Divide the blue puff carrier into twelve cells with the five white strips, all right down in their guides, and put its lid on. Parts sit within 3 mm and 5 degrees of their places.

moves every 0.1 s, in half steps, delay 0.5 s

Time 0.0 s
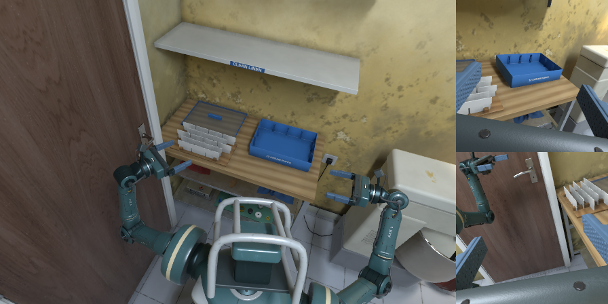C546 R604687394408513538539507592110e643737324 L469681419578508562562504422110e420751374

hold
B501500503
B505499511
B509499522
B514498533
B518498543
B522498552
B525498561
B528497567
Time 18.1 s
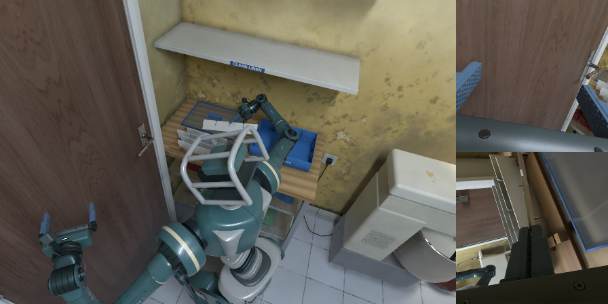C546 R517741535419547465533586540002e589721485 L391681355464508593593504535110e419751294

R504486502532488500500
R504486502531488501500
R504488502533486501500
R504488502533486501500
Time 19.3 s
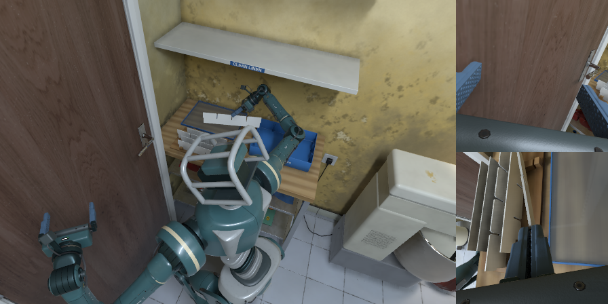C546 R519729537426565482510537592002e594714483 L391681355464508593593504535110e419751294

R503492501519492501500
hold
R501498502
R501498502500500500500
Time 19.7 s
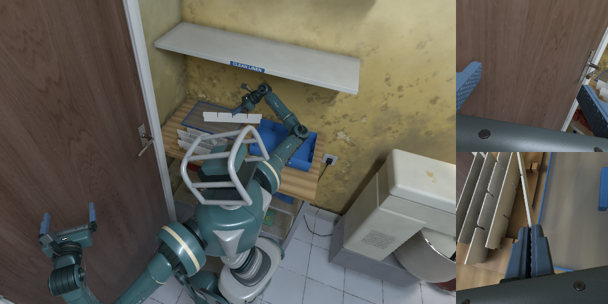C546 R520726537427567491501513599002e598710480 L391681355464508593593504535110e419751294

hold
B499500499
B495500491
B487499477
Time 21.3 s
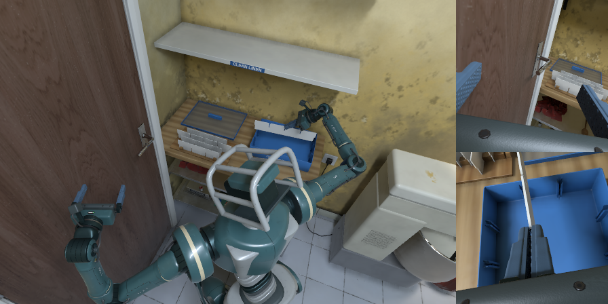C546 R594724509429567522528499596002e646706430 L412681378497507600600504503110e418751311

hold
hold
hold
R492504526
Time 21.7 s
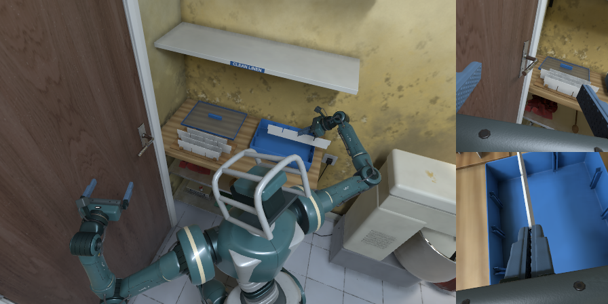C546 R605724501431568526534499594002e656706415 L416681382503507600600504497110e419751315

R484508556
R475516584498502501500
R470514592
R471522570
R483530542
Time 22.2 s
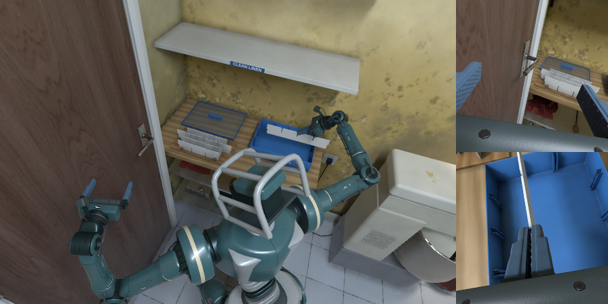C546 R605725502431568525534499594002e655706416 L416681382503508600600504497110e418751315

R496522521
R500506507
hold
hold
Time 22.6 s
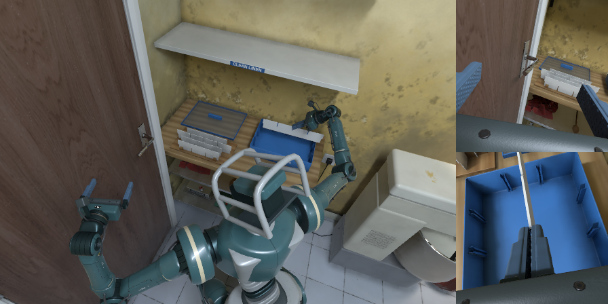C546 R600727517431567525534500594002e641722435 L416681382503508600600504497110e419751315

R500514500
R500526500
R500532500
R499534498
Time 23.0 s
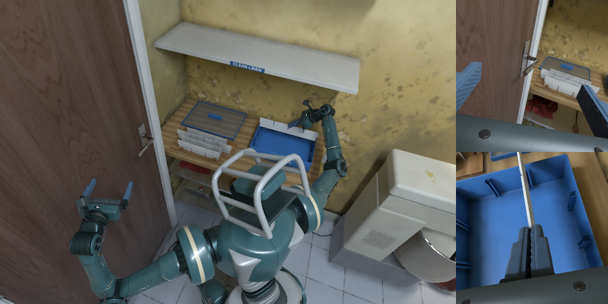C546 R598731523431568526534499594002e636723439 L416681382503508600600504497110e418751315

R499536498
R500538500
R500540500
R500540500
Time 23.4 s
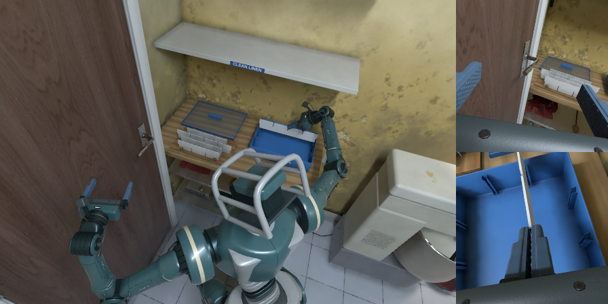C546 R598734523431568526534499594002e637724439 L416681382503508600600504497110e418751315

R502538499
R500532500
R500520500
hold
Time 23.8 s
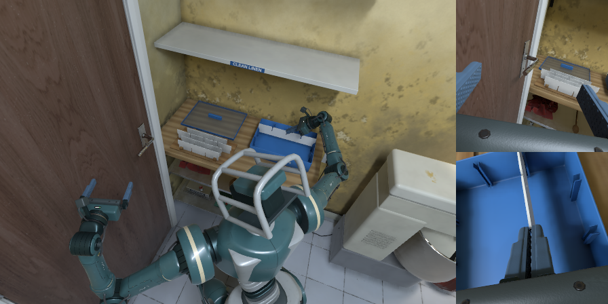C546 R597742523431568526534499594002e638727437 L416681382503508600600504497110e418751315

hold
R500502500500500500513
hold
hold
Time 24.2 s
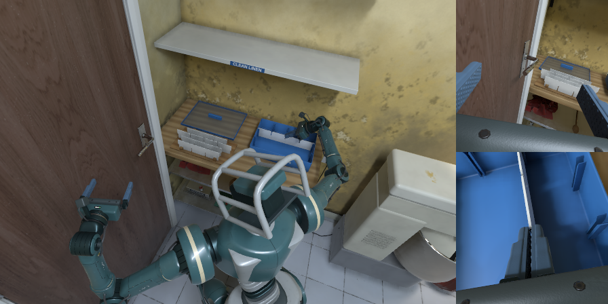C546 R597751523431568526535499594002e639729435 L416681382503508600600504497110e418751315

hold
hold
hold
hold
hold
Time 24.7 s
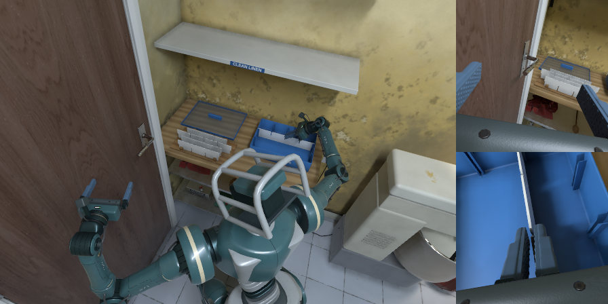C546 R598751523431568526535499594012e639729435 L416681382503508600600504497110e418751315

R500474500
R495448499
R467440496
R437450495499500498503
R414472495
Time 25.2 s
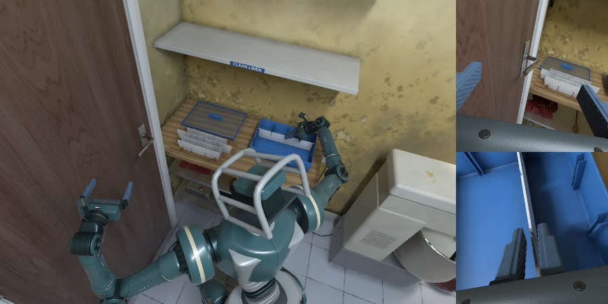C546 R597751523431568526535499594015e639729435 L416681382503508600600504497110e418751315

R401492493
R395502491499502498500
R395502491
R398502492
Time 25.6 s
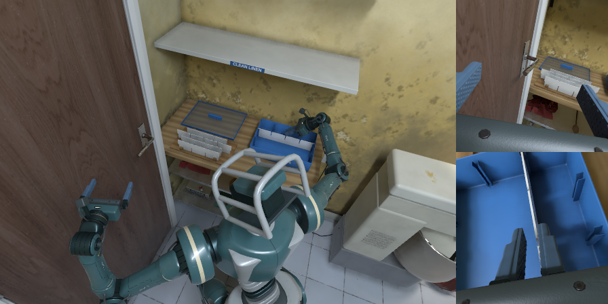C546 R596744523431568526535499594015e638727437 L416681382503508600600504497110e418751315

R398504492500500500504
R394502492
R395502491499500498500
R397502490
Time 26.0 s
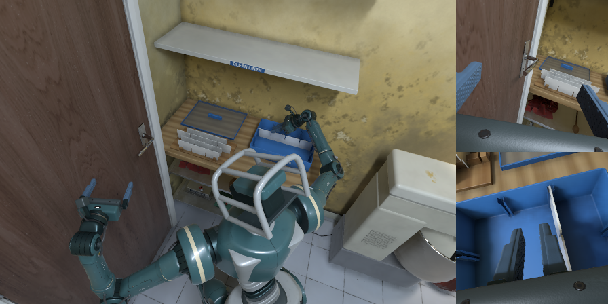C546 R576739521432568526535500594018e633729440 L416681382503508600600504497110e418751315

R400502491499502498503
R398504492
R395504491
R398502492
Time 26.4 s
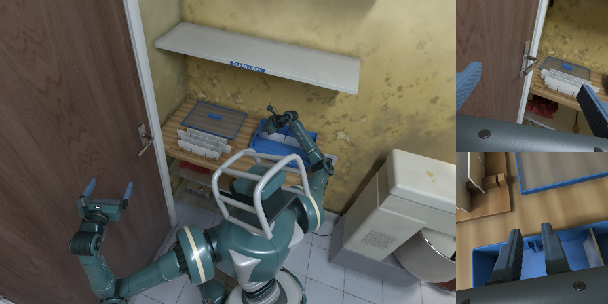C546 R553740519433569525535500594022e624731446 L416681382503508600600504497110e418751315

R398502492501500497500
R395502491
R395502491499502498500
R398502492
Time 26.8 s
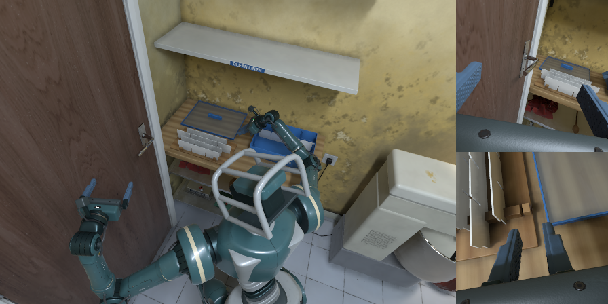C546 R527740516434571525536500593025e610732452 L416681382503508600600504497110e418751315

R403502492
R419502492500500500500
R441502495
R470500497
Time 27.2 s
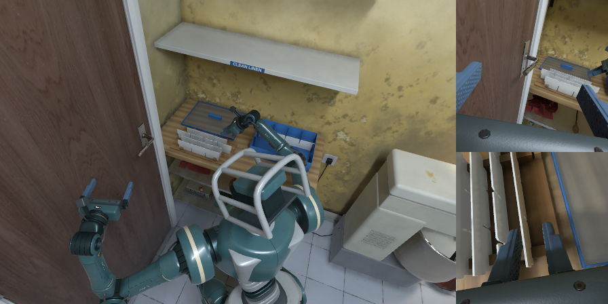C546 R504741514435571525536500593025e593731456 L416681382503508600600504497110e418751315

hold
R501500502
hold
hold
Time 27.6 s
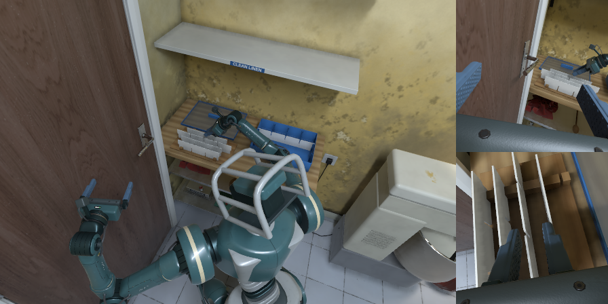C546 R483742512435572525536500593025e576728456 L416681382503508600600504497110e418751315

R499522498
R499542498
R501550497
R501544497
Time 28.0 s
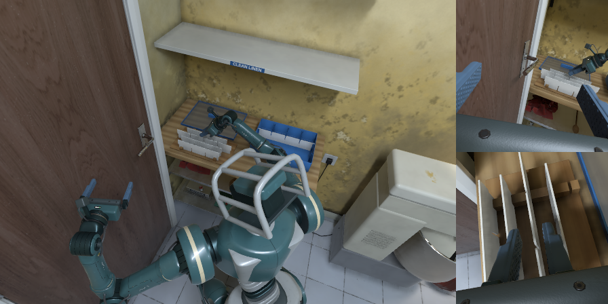C546 R479742511435572525536500593025e572727456 L416681382503508600600504497110e418751315

R499526498
hold
R500500500
R500500500499500498475
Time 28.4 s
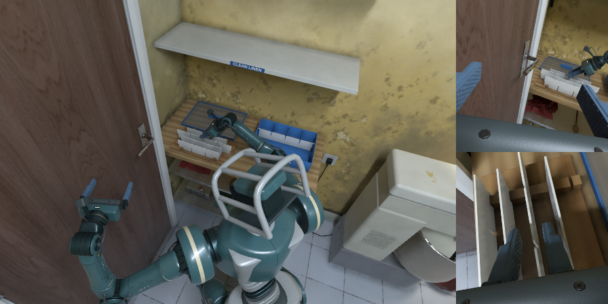C546 R479746511435572525536500593025e573729456 L416681382503508600600504497110e418751315

hold
hold
hold
hold
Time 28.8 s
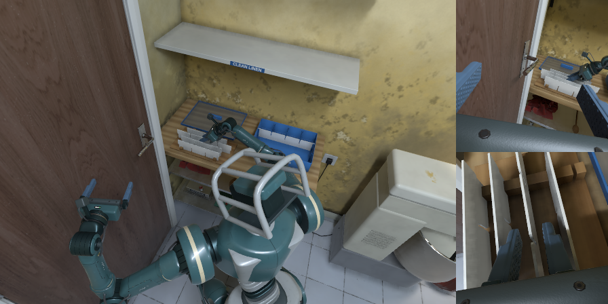C546 R479752511435572525536500593025e574732455 L416681382503508600600504497110e418751315

hold
hold
hold
R500472500
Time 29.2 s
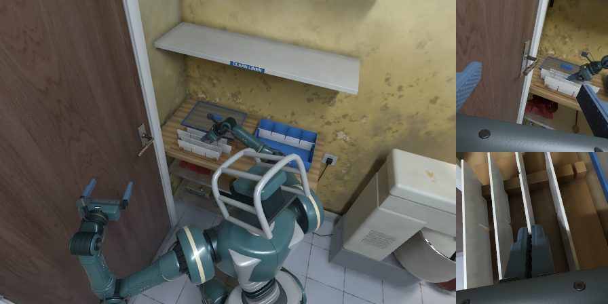C546 R479752511436573525537501593002e573732455 L416681382503508600600504497110e418751315

R500440500
R500412500
R506402499
R537416497
R570442494e553492508
R594474494e576514504
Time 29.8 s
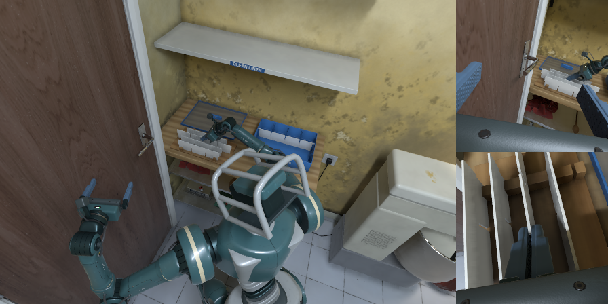C546 R479750511436573525537501593002e573731455 L416681382503508600600504497110e418751315

R603494493e587524498
R608502490500498500500
R609504492
R609506492
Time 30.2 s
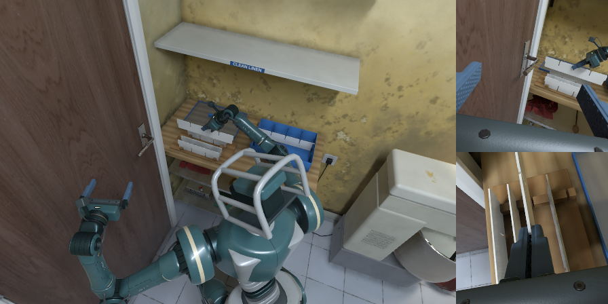C546 R483731511436573525536500593002e574721457 L416682382503507600600504497110e418751315

R608506490
R611504491
R608502490500498500500
R608504490
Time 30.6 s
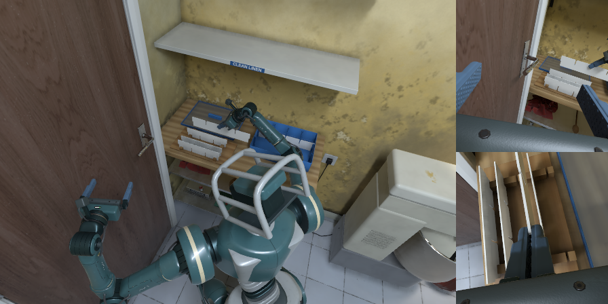C546 R505727509436572525536500593002e593725457 L416681382503508600600504497110e418751315

R608504490
R609502492
R607502493499498498500
R609502492
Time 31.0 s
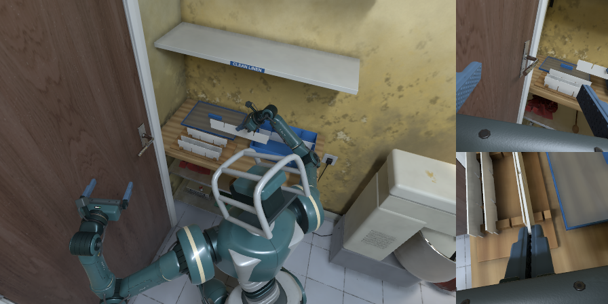C546 R529728508436572525536500593002e613728452 L416681382503508600600504497110e418751315

R608502490
R608504490
R602506492498498501500
R573518494
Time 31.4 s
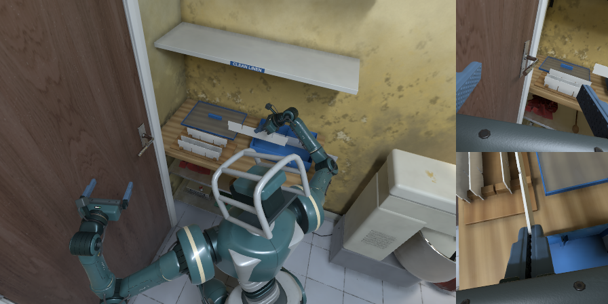C546 R553729506435572525535500594002e630727443 L416681382503507600600504497110e418751315

R545530497
R518524499
R504508500
hold
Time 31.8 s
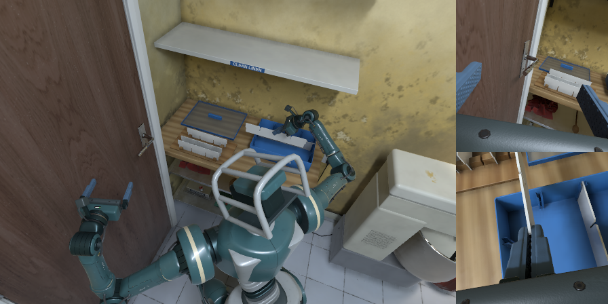C546 R574729505435572524535499594002e644722431 L416681382503507600600504497110e418751315

hold
hold
hold
hold
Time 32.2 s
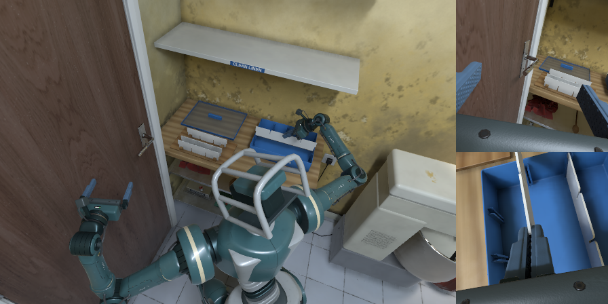C546 R588733504435572523534500594002e650717425 L416681382503508600600504497110e418751315

R498500501
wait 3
R503514501
R503526501
R503532501
R500534500
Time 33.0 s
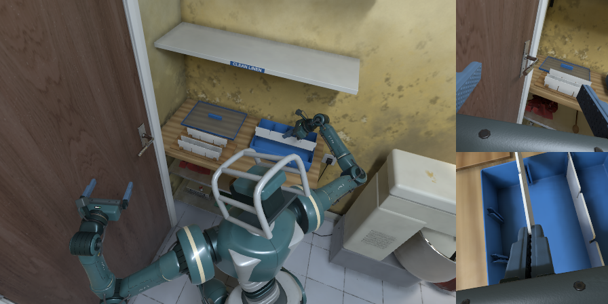C546 R588734504435572523534500594002e650718425 L416681382503508600600504497110e418751315

R500536500
R500538500
R500540500
R500540500
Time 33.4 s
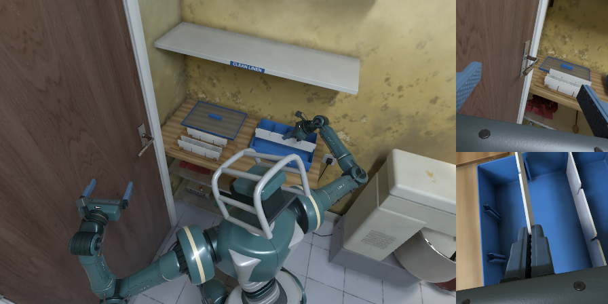C546 R588738504435572523534500594002e651717424 L416681382503508600600504497110e418751315

R500538500
R500532500
R500520500
hold
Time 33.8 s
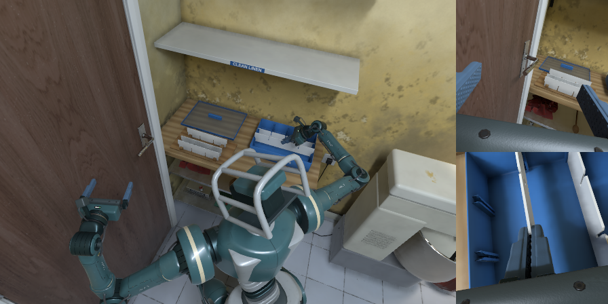C546 R588746504435572524534500594002e652717422 L416681382503508600600504497110e418751315

hold
R500502500500500500513
hold
hold
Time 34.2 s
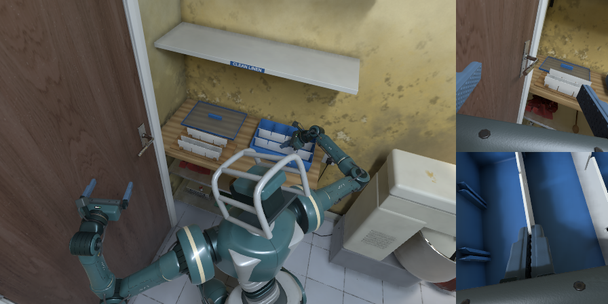C546 R588754504435572523534500594002e652717422 L416681382503508600600504497110e418751315

hold
hold
hold
R500472500
R496444500
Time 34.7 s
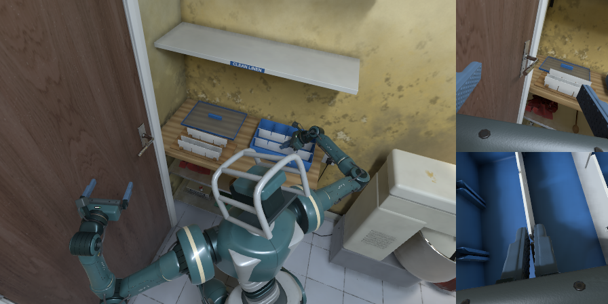C546 R588754504435572524534500594007e652717422 L416681382503508600600504497110e418751315

R474430503
R449436509500500500503
R425462514
R405488516500502500500
R394502517
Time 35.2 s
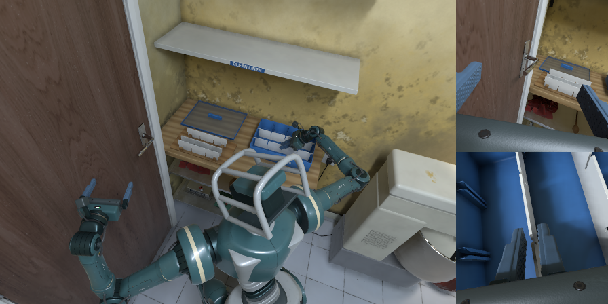C546 R588752504435572523534500594015e652717422 L416681382503508600600504497110e418751315

R394504517502502499503
R394504517
R394502517
R396502516
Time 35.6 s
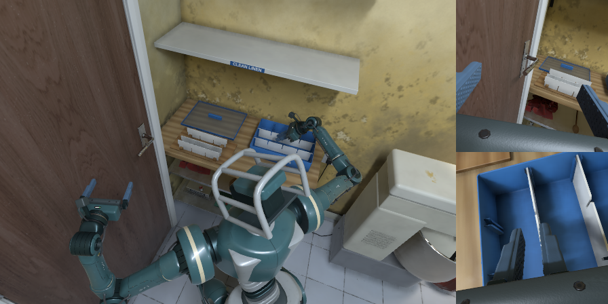C546 R578739506435572523534500594018e646723429 L416681382503508600600504497110e418751315

R394504517501500502503
R399504517
R398502515500502500500
R396502516
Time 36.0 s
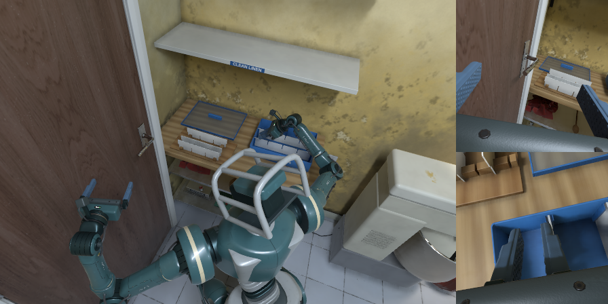C546 R555740509436573524535500594021e632730441 L416681382503508600600504497110e418751315

R396502516
R396504516
R396502516
R398502515501502502500
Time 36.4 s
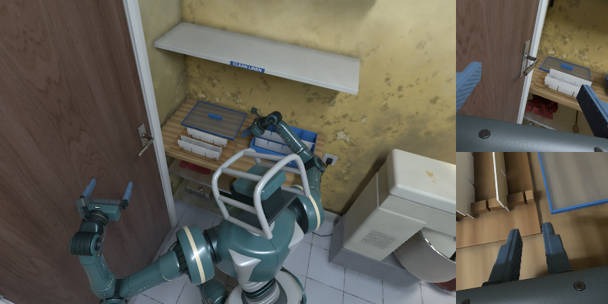C546 R531741513435572524535500594024e614733450 L416681382503508600600504497110e418751315

R402502515
R418504513
R443502510
R473502504
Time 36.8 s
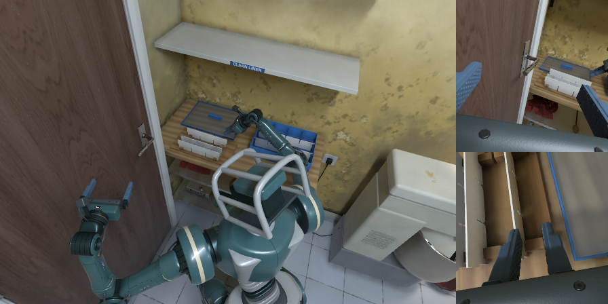C546 R511741516436573524536500593024e594730456 L416681382503508600600504497110e418751315

R492500502
hold
hold
R500522500
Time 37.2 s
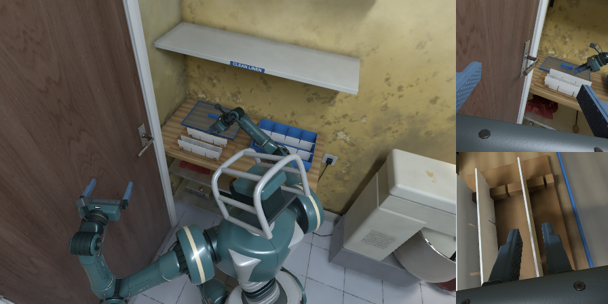C546 R487741519436572525536500593024e574725457 L416681382503508600600504497110e418751315

R501542502
R501550502
R500542500
R500526500
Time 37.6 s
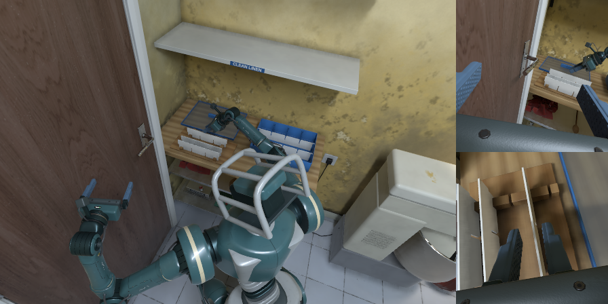C546 R483742519436572525537500593024e571724456 L416681382503508600600504497110e418751315

hold
R500500500
R500498500500500500476
hold
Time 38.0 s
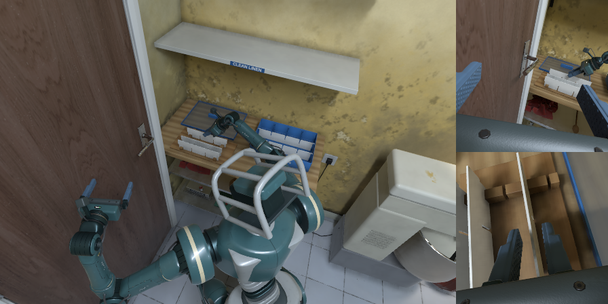C546 R483749520436572525537500593024e571728456 L416681382503508600600504497110e418751315

hold
hold
hold
hold
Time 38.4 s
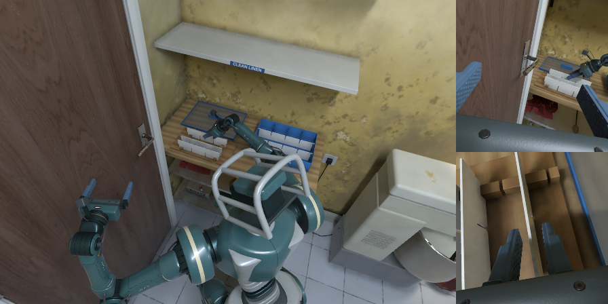C546 R483752520435572525537500593024e572729455 L416681382503508600600504497110e418751315

hold
hold
R500474500
R500442500
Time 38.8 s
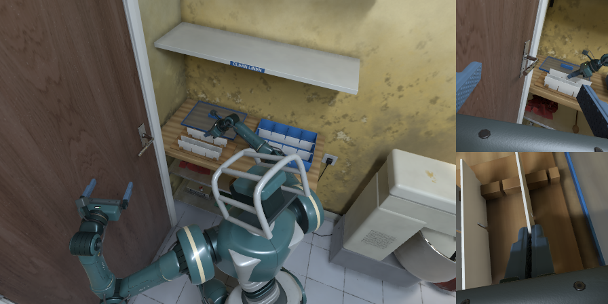C546 R483752520435572525537500593002e572729455 L416681382503508600600504497110e418751315

R500414500
R504404500500502500500
R533418497500512500500
R564440495500522500500e558498508
R589468497500530500500e579516505
R601492494500534500500e591524500
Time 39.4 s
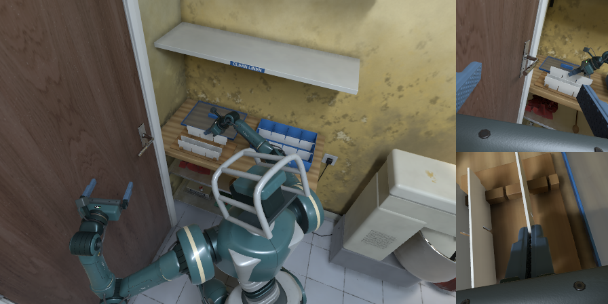C546 R483746520435572525537500593002e571726456 L416681382503508600600504497110e418751315

R607504493500536500500e595526493
R607504493498536501500e588520488
R607502493498536501500
R606504491500536500500
